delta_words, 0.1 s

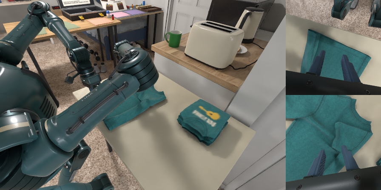R -22 467 592, 26 97 -1, 96 -26 6, 38. L -198 475 491, 25 92 -29, -61 39 69, 38. Base. Camera 553, 2 67 74, 100 -3 0

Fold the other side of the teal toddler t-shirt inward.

R left 3 up 11 near 19 ccw 9 tipleft 4 L left 14 up 11 away 24 tipaway 3 ccw 2 tipleft 3 B500500500
